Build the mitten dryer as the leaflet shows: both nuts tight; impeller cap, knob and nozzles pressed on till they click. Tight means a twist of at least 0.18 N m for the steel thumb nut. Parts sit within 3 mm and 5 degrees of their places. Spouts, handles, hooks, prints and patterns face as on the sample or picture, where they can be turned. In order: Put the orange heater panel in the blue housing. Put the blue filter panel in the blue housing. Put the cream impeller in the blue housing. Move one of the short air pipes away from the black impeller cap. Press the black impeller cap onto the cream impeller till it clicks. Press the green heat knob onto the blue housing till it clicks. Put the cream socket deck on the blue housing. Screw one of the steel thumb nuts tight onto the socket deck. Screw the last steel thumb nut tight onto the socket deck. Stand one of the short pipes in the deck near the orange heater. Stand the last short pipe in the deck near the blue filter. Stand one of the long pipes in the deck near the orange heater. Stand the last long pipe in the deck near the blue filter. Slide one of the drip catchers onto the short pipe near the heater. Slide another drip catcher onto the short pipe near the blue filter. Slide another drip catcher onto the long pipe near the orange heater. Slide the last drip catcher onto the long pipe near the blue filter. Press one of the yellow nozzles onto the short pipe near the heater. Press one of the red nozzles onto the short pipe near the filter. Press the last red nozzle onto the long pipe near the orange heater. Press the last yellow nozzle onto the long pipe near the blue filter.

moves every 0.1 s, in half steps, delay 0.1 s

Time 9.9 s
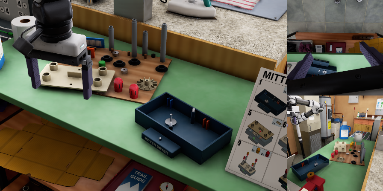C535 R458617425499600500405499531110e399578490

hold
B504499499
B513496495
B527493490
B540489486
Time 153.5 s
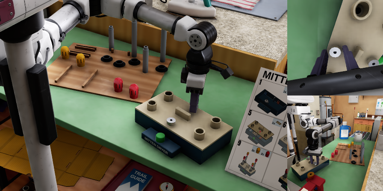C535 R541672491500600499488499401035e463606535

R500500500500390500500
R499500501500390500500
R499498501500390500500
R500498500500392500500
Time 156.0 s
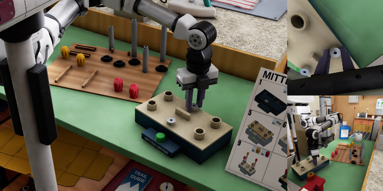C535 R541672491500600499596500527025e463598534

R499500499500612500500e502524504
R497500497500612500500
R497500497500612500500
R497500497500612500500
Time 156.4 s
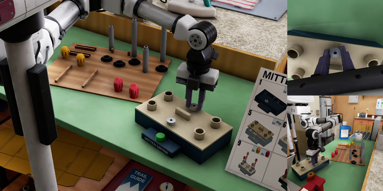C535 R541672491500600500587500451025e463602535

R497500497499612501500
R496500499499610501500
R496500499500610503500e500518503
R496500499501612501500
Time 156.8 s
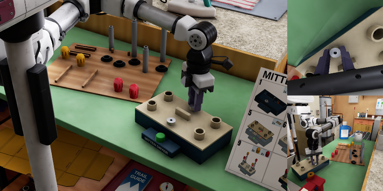C535 R541672491500600499527499404025e463604535

R496500499500612500500
R496500499500610500500
R494500500501610501500
R496500502501612501500
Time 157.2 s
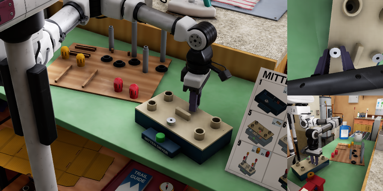C535 R541672490500600499451499413025e462607536

R496500502501612501500e501518501
R496500502501612501500
R496500502501610501500
R496500502501610501500
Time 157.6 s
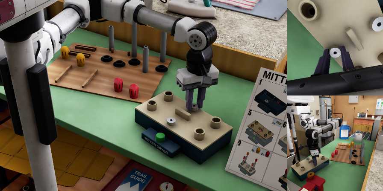C535 R541672490500600499404499473025e463610536

R499500501500612500500
R499500501500612500500
R499500501500610500500
R499500501500610500500e499514501
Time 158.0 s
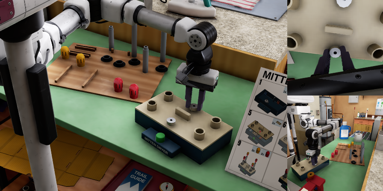C535 R541672490499600499413500550025e463611536

R499500501500610500500
R499500501500610500500
R500500500500610500500
R500500500500610500500
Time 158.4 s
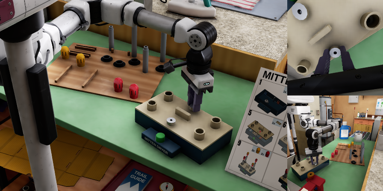C535 R541672491499600499474501597025e463613536

R500500500500610500500
R500500500500586500500
R500500500500544500500
hold
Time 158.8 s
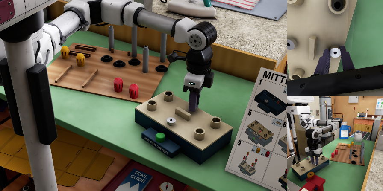C535 R541672491499600499539501592025e463614536

R501500499500502500500
hold
hold
R500500500500500500510
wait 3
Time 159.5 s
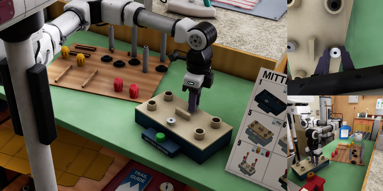C535 R541672491499600499542501591025e463614536

hold
hold
R500500500500476500500
R500500500500434500500e500502500
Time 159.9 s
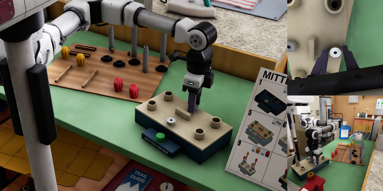C535 R541672491499600499542501591035e463614536

R500500500500402500500
R500500500500392500500
R500500500500390500500
R500500500500390500500
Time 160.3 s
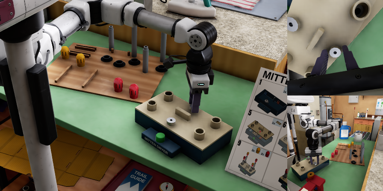C535 R541672491499600499484501599035e463613536

R500500500500390500500
R500500500500390500500
R500500500500390500500
R500500500500390500500
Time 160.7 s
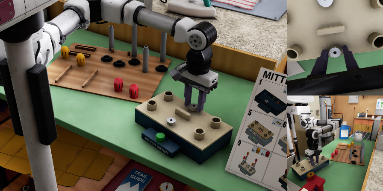C535 R541672491499600499418500558035e463612536

R500500500500390500500
R500500500500390500500
R500500500500392500500
R499500499500392500500e500500500
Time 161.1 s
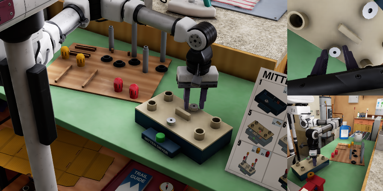C535 R541672491499600499401499483035e463610536

R499500499500390500500
R500500500500390500500
R499500501500390500500
R500500500500390500500
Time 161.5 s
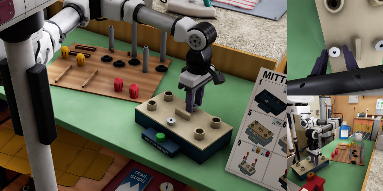C535 R540672491499600499442499419035e463609536

R500500500500390500500
R501500501500390500500
R500500500500390500500
R500500500500390500500
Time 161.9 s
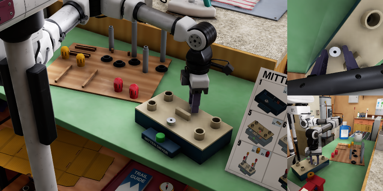C535 R541672491499600499517499401035e462607535

R500498500500390500500
R500498500500390500500
R500500500500390500500
R500500500500390500500
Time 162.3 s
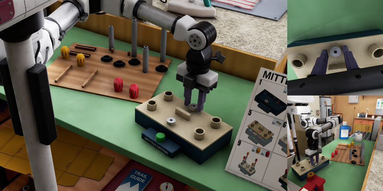C535 R540672491500600499582500442035e462604535

R500500500500390500500
R500500500500392500500
R500500500500392500500
R500500500500390500500
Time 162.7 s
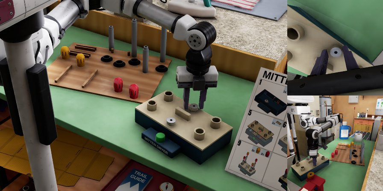C535 R540672491500600499599500517035e463600534

R499500499499414501500
R500500500500456500500
hold
R500500500500498500500
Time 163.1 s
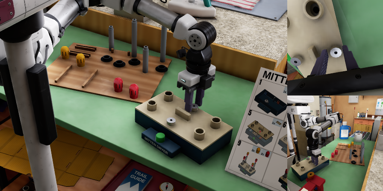C535 R540672491500600499573501569035e463597534

hold
hold
R500500500500502500465
hold
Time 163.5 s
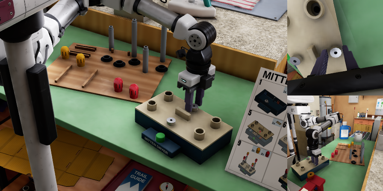C535 R540672491500600499572501569035e463597534

hold
hold
hold
hold
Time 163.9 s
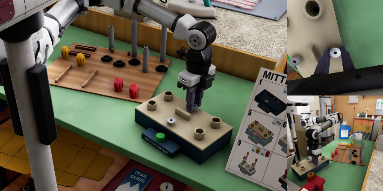C535 R541672491500600499573501569025e463597534

hold
hold
R499500499500522500500
R499500499500564500500
R499500499500598500500
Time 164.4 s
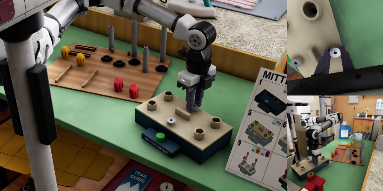C535 R541672491500600499580501561024e463597534

R499500499500610500500
R499500499500612500500
R497500497500612500500
R497500497500610500500
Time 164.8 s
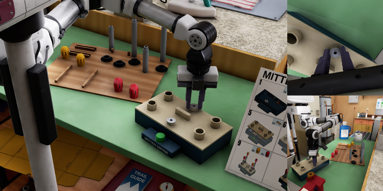C535 R541672491500600499599500488024e463600534

R497500497500610500500e499522504
R497500497500612500500
R496500499499612501500
R496500499500612503500
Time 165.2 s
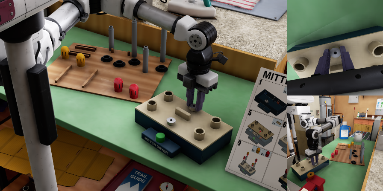C535 R541672491500600499562500421024e463604535

R496500499501612501500
R496500499501612501500
R494500500500610503500
R494500500500610503500e501516501
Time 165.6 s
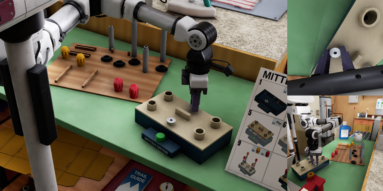C535 R541672491500600499488499401024e463606535

R494500500501612501500
R494500500501612501500
R496500502501612501500
R496500502501610501500
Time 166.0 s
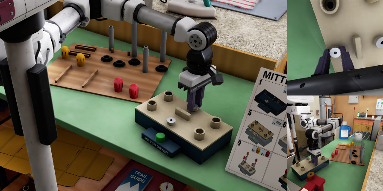C535 R541672490500600499421499438024e463609536

R496500502501610501500e497516503
R496500502501612501500
R497500503500612500500
R497500503500612500500
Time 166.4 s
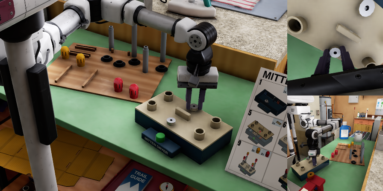C535 R541672490500600499401500511024e463612536

R499500501500614500500
R497500500501614501500
R497500500501612501500
R497500500500612500500e500510500
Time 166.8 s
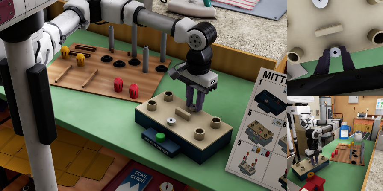C535 R541672491500600499438500578026e462612536

R499502501500614500500
R500502500500612500500
R500502500500612500500
R500500500500588500500
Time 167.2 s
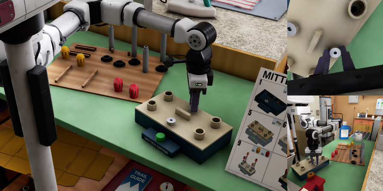C535 R540673491499600499512501599025e462614536

R500500500500548500500
hold
hold
hold
